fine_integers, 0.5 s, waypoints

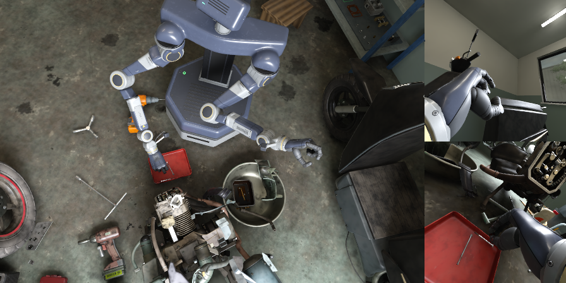R 481 -137 113, 12 21 -97, 73 64 23, 2, tips 13 40 124, 24 55 126, 6 57 126, -11 43 56, -22 41 51. L 453 483 677, 66 75 4, 40 -31 -86, 12, tips 18 -28 106, 17 -66 108, 6 -43 74, -10 -40 66, -22 -39 60. Base. Camera 881 62 1641, -38 1 -92, -24 97 11
48115,-13673,11259,12625,28277,3772,168,1341,3970,12377,2443,5545,12579,605,5730,12593,-1051,4320,5616,-2203,4149,5120,45319,48332,67702,-16149,1485,-9890,1225,1785,-2751,10613,1745,-6649,10763,638,-4303,7360,-997,-4016,6585,-2151,-3893,5956,0,0,0

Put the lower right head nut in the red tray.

44171,-17869,4113,13019,28058,1393,0,1652,5152,12005,2253,4739,12277,535,4940,12209,-1072,4348,5604,-2130,4065,5193,45303,48328,67723,-16150,1481,-9893,1282,1778,-2747,10605,1740,-6655,10762,639,-4394,7304,-1002,-4007,6584,-2157,-3902,5999,3,-4,0
